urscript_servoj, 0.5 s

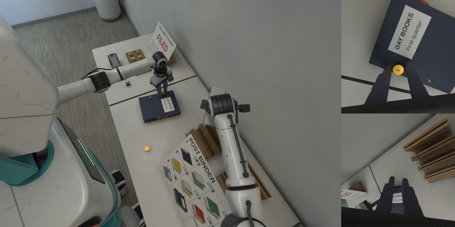R joints 89 33 -80 90 79 -68 -68, 606 -69 282, 42 35 -84, -69 -48 -54, 18. L joints 60 19 -45 45 -133 91 111, 609 266 52, 0 -1 -100, -99 -11 0, 34. Torso joints 389. Base. Camera 233 -268 887, 33 40 -86, 76 -65 -1
servoj([1.5480, 0.5821, -1.3961, 1.5763, 1.3821, -1.1859, -1.1798]) # right
rq_move(220) # right
servoj([1.0460, 0.3278, -0.7781, 0.7914, -2.3258, 1.5958, 1.9343]) # left
rq_move(186) # left
set_torso([0.389])
set_base([0.000, 0.000, 0.0000])

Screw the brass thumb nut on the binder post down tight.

servoj([1.0103, 0.2948, -0.6594, 0.8043, -2.4440, 1.6308, 2.5550]) # left
rq_move(254) # left
